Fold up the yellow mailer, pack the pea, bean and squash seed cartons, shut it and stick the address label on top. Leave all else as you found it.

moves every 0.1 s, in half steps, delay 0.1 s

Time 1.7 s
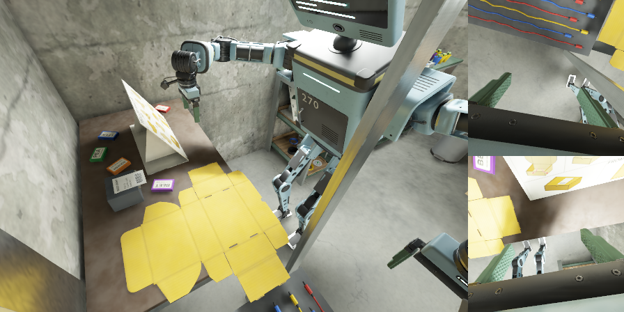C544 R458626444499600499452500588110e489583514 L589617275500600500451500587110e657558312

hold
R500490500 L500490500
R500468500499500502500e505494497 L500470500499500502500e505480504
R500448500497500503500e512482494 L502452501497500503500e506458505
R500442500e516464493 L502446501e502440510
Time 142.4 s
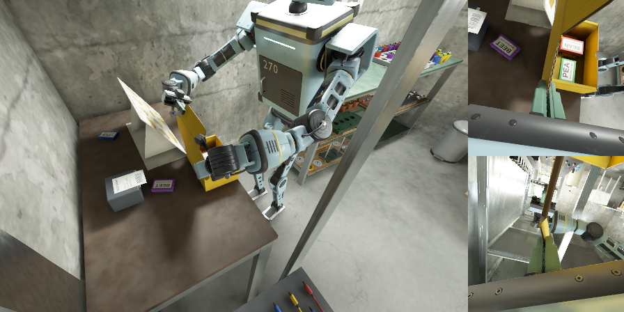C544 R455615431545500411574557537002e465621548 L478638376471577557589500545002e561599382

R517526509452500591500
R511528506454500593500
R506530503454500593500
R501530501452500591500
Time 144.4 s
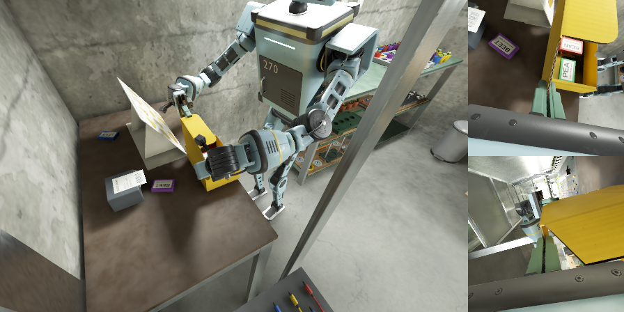C544 R458622432543501410509599505002e472630548 L478638376472577558589499545002e561598382

R484494535509494483500
R467496560507492490522
R465498562500484517500
R474504548492474547504
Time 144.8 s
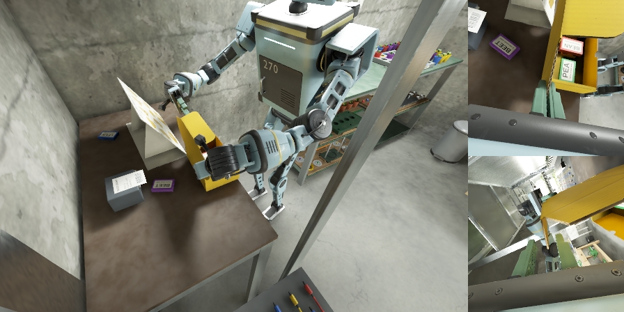C544 R453621441547502412518598512032e471628553 L478638376472577558589499545002e561598382

R480504534489468561500
R484506527489468564500
R486508525487468563500
R484510524487468563500e472460486
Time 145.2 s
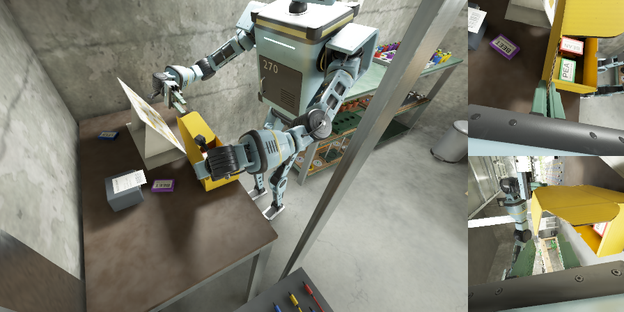C544 R449622449561520424472596503036e465621551 L478638376472577558589499545002e561598382

R483510520488470562500
R481510515488470562504
R482510510488468562500
R480510503487470563500
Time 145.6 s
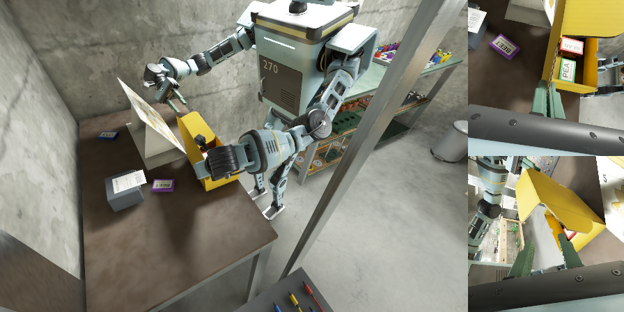C544 R445624453563544436433572483040e460613548 L478638376472577558589499545002e561598382

R482512496487470563500
R482512490489470564503
R482514484489470564500
R482518479488470559500
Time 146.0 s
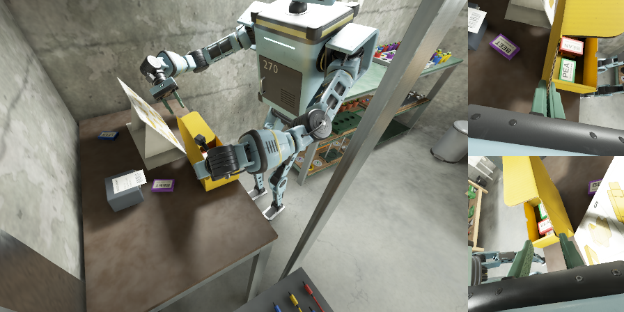C544 R441626451550566444414532460043e457608544 L478638376472577558589499545002e561598382

R492528472490476547500
R505538468493484532500e503504489
R516544468497492517500
R519540471500498506497
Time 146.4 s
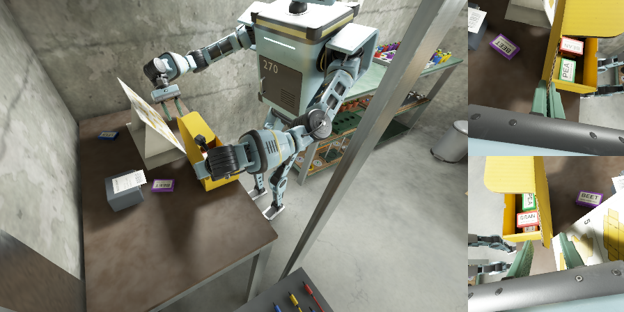C544 R440633445536576447416502445043e457607541 L478638376472577558589499545002e561598382

R513526482500502500500
R503508494499504499478
hold
R500500503500502500474
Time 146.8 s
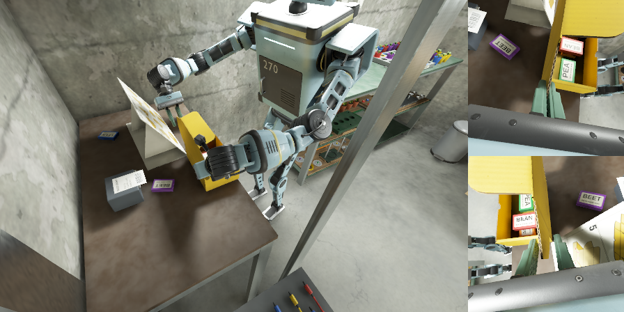C544 R442638442535576446416501446021e458609539 L478638376472577558589499545002e561598382

hold
R500500500
hold
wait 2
R510500504500526500500 L506500503499484501500
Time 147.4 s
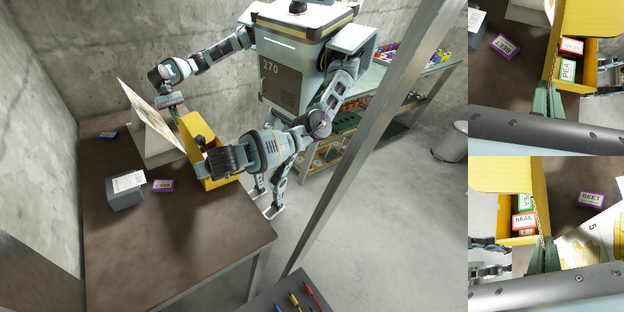C544 R442638442535577446415501447002e458609540 L478638376472577558589499545002e561598382

R520500509501550501500 L510500507499468501500
R527502510500558503500 L517502512499456504500
R525502506499556501500 L517500514497448503500
R525502503499556501500e520530526 L517500517499442501500e591534484
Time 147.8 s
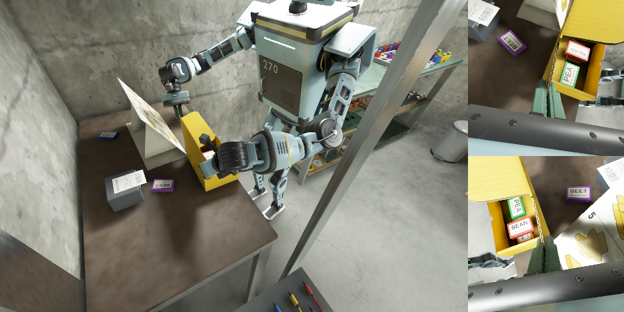C544 R445637444516577438403499474002e460613549 L480638377459576550578501562002e573606379

R527502499499564499500e533546502 L514500520500436500500
R528502495499572499500e536550479 L514502526501430501500e566542508
R528502492499576501500e536548459 L512504530500424503500e542568534
R528502489497578503500 L508504531500422503500e521570544
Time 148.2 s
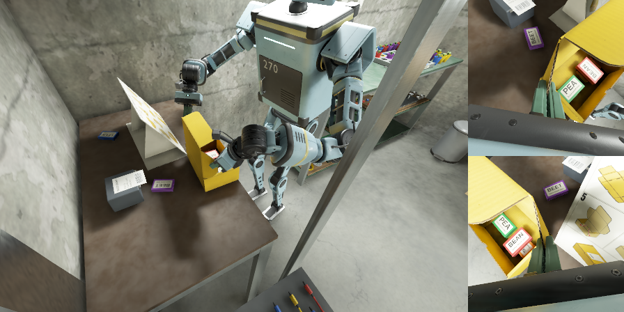C544 R451638444484576437403498522002e466621551 L483638382439576525540502592002e591614377

R524504485496578501500 L502504531501424504500e497556545
R521504482496576501500 L500504528501426504500e480550548
R521504482494570503500 L498504527501430507500
R521506485490560507500 L500508523500440511500
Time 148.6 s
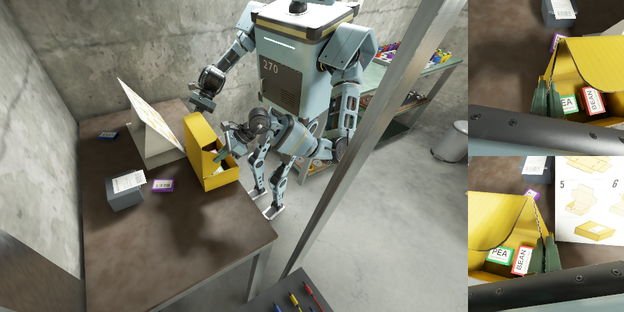C544 R457638441449573454431498573002e475630536 L485638388433573487482502598002e593628387

R521510493484542515500 L505512520496458521500
R523516503481526524500 L514518517490474530500
R524522510480512531500 L522522514484488535500
R524528513480504537500e514522537 L525528512480496539500
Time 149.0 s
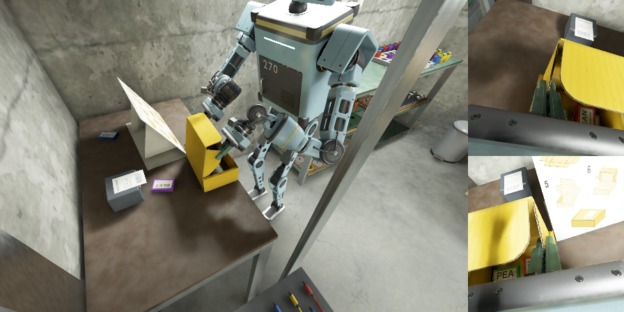C544 R462640439428562467459501591002e484636527 L486640393431562462451498587002e593637398

R524530513480502539500e511518540 L524530510478498541500
R521532513478502538500e517518534 L523530509478498541500
R517534512478500538500e518516527 L518532507478498538500
R515534510481500535500e517514520 L517532506481498535500
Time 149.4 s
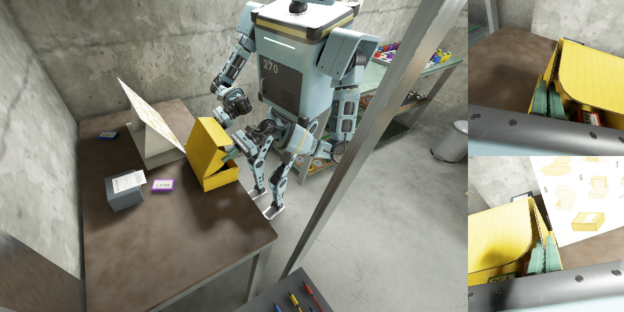C544 R467646442414533462460503592002e487640534 L491646396417532454450495587002e611644408

R513530507484500530500e515512510 L513526504484498530500e530526571
R508524506487500524500e511508506 L508522503487498521500
R506514506
R513504510499498504524 L500504500499498501500
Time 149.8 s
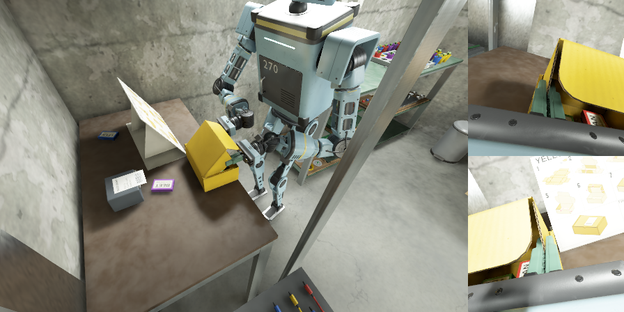C544 R470652443409507459459504591002e490642537 L494652397413506451451495587002e619650423

R538500524501498501500
R556496540504494499520
R545490554513488496500e490500552
R518490564523480492503e461482575 L500500500500500500500
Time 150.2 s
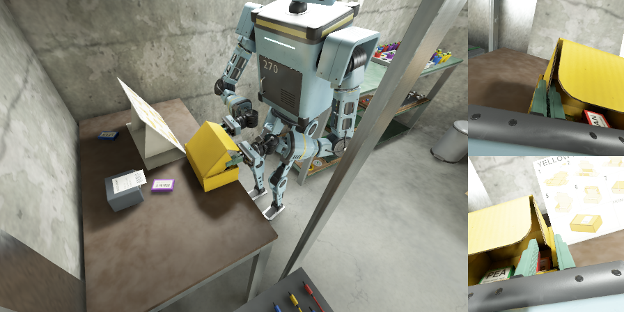C544 R477652448410506457457502590028e492644541 L494653397413505451451495587002e619650424

R485488568533470488500e434456595
R467482560541462482506e418432599
R467474535545460481500e417420573
R476472512545460481509e426420542
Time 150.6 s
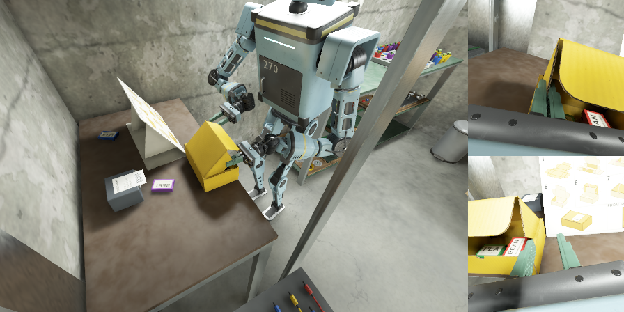C544 R476649462422526443438488578037e480635560 L494653397413505451451495587002e619650424

R483472500543460481500e442432526
R486474500543462481510e452438516
R487474501541462482500
R486472500541462482510
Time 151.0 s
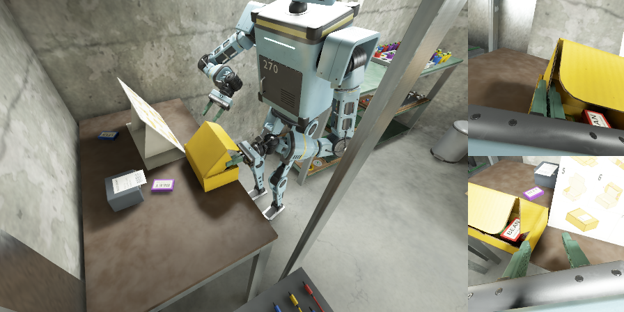C544 R472643464447556437417477550056e467620567 L494653397413505451451495587002e619650424

R487474498543462481500
R492472497544462479510
R496474490546460478500
R503476480547458479508
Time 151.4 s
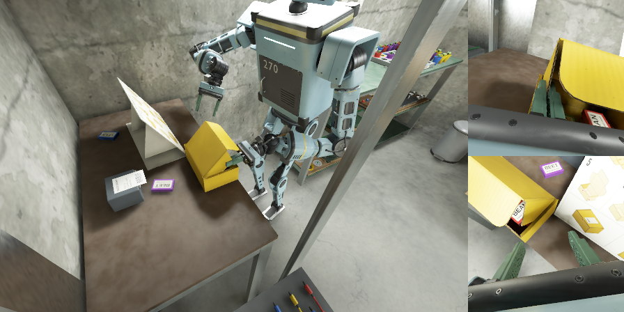C544 R469636463473580447404479517076e457604564 L494653397413505451451495587002e619650424

R512478466547458479500
R520480452547458479507
R525482442547460479500
R528482437545460481506
